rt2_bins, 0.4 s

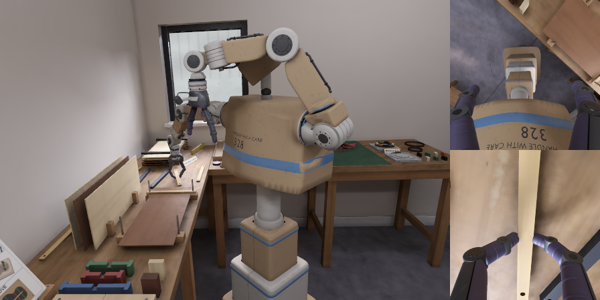R 6 -770 31, 0 0 -100, 91 -41 0, 15, tips 0 -15 145, 0 16 146. L 279 -52 465, 0 0 -100, 0 -100 0, 126, tips 0 75 146, 0 -74 147. Base. Camera 793 728 688, -59 -75 -29, -78 63 -5

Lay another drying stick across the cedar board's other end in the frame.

0 128 129 152 128 128 128 255 128 128 128 128 128 128 128 128 128 128 128 128 0 128 128 128 128 128 128 128 128 128
